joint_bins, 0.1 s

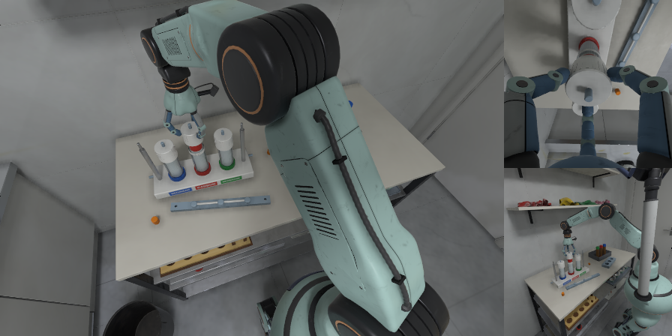R joints -20 36 72 -2 66 -131, 562 203 254, 1 1 -100, -88 48 0, 55, tips 0 -34 146, 31 18 146, -31 18 146. Torso joints 305. Base. Head -19 55. Camera 38 187 747, 54 -19 -82, -33 -95 0

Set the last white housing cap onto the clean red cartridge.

128 132 124 129 132 129 72 128 128 128 128 128 128 128 128 128 128 128 128 128 128 128
